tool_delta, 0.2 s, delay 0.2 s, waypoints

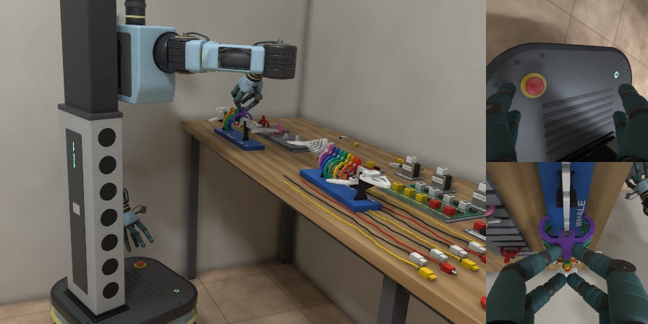R 12 274 1714, -25 81 53, -91 -1 -41, 9, tips 18 -12 131, 19 13 131, -19 7 129, -19 -8 129. L -354 828 1675, 48 85 -23, 56 -49 -67, 112, tips 19 66 131, 19 -66 131, -19 -66 131, -19 66 131. Base. Camera 1173, 1 27 96, 100 -5 0

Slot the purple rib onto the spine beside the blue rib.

R507500509502501500491t500504499i500493498m500500500r500501500 L500500500501500500500 B500500500
